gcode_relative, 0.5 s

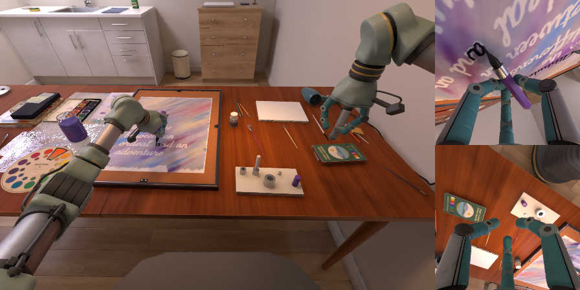R 536 -325 980, 0 0 -100, 5 100 0, 34, tips 0 -25 146, 22 13 147, -22 13 147. L 765 236 812, 63 -15 -77, 23 97 0, 10, tips 0 20 146, 5 -8 143, -7 -8 142. Base. Head 0 42. Camera 110 -1 1309, 74 0 -67, 0 -100 0

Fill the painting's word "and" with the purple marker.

T2 G91 G1 X-8.3 Y-1.9 Z0.0 A0.0 B0.0 C0.0 S0.0
